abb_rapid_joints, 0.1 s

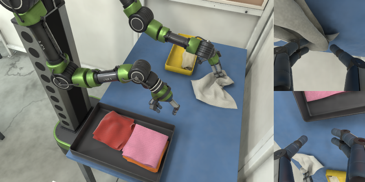R joints -10 3 109 -9 -59 -162, 588 -144 108, 24 8 -97, -97 10 -24, 53, tips 0 -36 145, 12 34 146, -12 34 147. L joints -4 35 50 -51 -72 -51, 775 272 47, 56 11 -82, -19 98 0, 46, tips 0 32 145, 12 -31 146, -12 -31 147. Torso joints 645. Base. Camera 689 -718 892, -25 60 -75, 92 39 0
T_ROB_R: MoveAbsJ [-9.8,2.9,109.3,-9.5,-58.9,-162.0], vmax, fine, tool0;
T_ROB_R: g_MoveTo 52.6;
T_ROB_R: Set_thumb [0.0,-35.6,145.4];
T_ROB_R: Set_index [11.5,34.1,146.3];
T_ROB_R: Set_middle [-11.5,34.2,146.8];
T_ROB_L: MoveAbsJ [-4.3,34.6,50.3,-50.9,-71.7,-50.8], vmax, fine, tool0;
T_ROB_L: g_MoveTo 46.3;
T_ROB_L: Set_thumb [0.0,32.4,145.5];
T_ROB_L: Set_index [11.5,-30.8,146.4];
T_ROB_L: Set_middle [-11.5,-31.1,146.7];
Set_torso [644.9];
Set_base [0.0,0.0,0.0];

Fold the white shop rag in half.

T_ROB_R: g_MoveTo 52.8;
T_ROB_R: Set_thumb [0.0,-36.1,145.0];
T_ROB_R: Set_index [11.5,34.2,146.2];
T_ROB_R: Set_middle [-11.5,34.0,146.6];
T_ROB_L: MoveAbsJ [-4.2,36.5,44.9,-52.1,-69.5,-47.9], vmax, fine, tool0;
T_ROB_L: Set_thumb [0.0,31.9,145.4];
T_ROB_L: Set_index [11.5,-30.9,146.3];
T_ROB_L: Set_middle [-11.5,-31.2,146.6];
Set_base [0.1,0.1,0.0];
